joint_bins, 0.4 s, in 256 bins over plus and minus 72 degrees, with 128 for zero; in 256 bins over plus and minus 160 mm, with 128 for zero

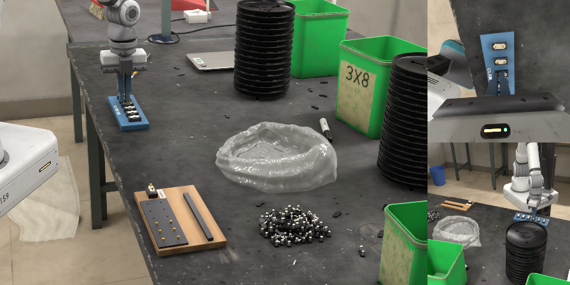R joints -65 19 121 0 40 120, 241 392 805, 0 0 -100, 82 58 0, 4. Torso joints 356. Camera 919 -1003 1385, -27 87 -42, 95 31 3

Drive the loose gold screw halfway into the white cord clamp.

128 128 128 127 128 203 1 128
